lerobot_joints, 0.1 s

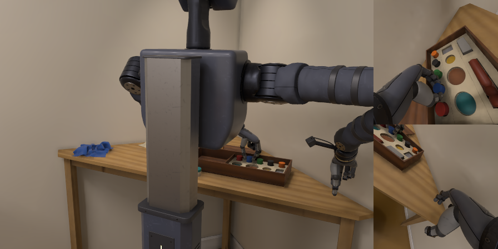R joints 75 113 -120 135 21 -29 60, 291 -408 92, 0 0 -100, 100 0 0, 71, tips 15 4 124, 24 90 125, 6 90 125, -10 41 66, -21 39 60. L joints 47 9 -52 68 61 -65 -38, 573 -38 50, 0 1 -100, -25 97 1, 19, tips 16 -28 124, 24 -63 125, 7 -62 125, -10 -43 56, -22 -42 51. Torso joints 748. Base. Camera -849 -402 550, 87 42 -24, 44 -90 1
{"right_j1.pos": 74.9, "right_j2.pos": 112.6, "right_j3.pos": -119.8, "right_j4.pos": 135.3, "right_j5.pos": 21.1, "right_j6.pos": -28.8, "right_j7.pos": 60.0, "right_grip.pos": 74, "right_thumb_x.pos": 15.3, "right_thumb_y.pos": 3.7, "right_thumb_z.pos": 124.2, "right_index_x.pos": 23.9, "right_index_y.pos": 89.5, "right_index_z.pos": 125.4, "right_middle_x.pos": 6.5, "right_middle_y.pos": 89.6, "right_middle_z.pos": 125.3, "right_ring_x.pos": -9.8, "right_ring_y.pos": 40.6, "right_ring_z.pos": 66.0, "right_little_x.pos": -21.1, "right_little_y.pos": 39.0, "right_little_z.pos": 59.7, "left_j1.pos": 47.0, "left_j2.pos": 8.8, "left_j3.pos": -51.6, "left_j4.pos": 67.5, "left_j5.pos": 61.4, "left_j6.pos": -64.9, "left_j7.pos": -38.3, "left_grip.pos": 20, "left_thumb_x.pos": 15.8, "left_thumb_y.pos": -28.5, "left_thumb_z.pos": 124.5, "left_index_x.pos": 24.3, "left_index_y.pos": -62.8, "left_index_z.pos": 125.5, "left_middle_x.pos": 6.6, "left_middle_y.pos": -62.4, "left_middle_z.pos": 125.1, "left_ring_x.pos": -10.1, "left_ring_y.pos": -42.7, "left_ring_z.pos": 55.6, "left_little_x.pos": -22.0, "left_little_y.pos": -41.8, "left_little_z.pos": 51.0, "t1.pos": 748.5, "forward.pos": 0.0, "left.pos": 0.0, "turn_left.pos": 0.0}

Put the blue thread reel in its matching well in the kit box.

{"right_j1.pos": 74.9, "right_j2.pos": 112.6, "right_j3.pos": -119.8, "right_j4.pos": 135.3, "right_j5.pos": 21.1, "right_j6.pos": -28.8, "right_j7.pos": 60.0, "right_grip.pos": 73, "right_thumb_x.pos": 15.2, "right_thumb_y.pos": 3.3, "right_thumb_z.pos": 124.2, "right_index_x.pos": 23.9, "right_index_y.pos": 90.0, "right_index_z.pos": 125.4, "right_middle_x.pos": 6.5, "right_middle_y.pos": 89.6, "right_middle_z.pos": 125.3, "right_ring_x.pos": -9.9, "right_ring_y.pos": 40.6, "right_ring_z.pos": 66.0, "right_little_x.pos": -20.8, "right_little_y.pos": 38.9, "right_little_z.pos": 59.7, "left_j1.pos": 47.0, "left_j2.pos": 8.8, "left_j3.pos": -51.6, "left_j4.pos": 67.5, "left_j5.pos": 61.4, "left_j6.pos": -64.9, "left_j7.pos": -38.3, "left_grip.pos": 5, "left_thumb_x.pos": 16.3, "left_thumb_y.pos": -36.0, "left_thumb_z.pos": 122.5, "left_index_x.pos": 22.8, "left_index_y.pos": -57.8, "left_index_z.pos": 124.0, "left_middle_x.pos": 6.6, "left_middle_y.pos": -59.9, "left_middle_z.pos": 123.6, "left_ring_x.pos": -10.6, "left_ring_y.pos": -42.3, "left_ring_z.pos": 56.0, "left_little_x.pos": -21.3, "left_little_y.pos": -41.1, "left_little_z.pos": 51.2, "t1.pos": 748.5, "forward.pos": 0.0, "left.pos": 0.0, "turn_left.pos": 0.0}
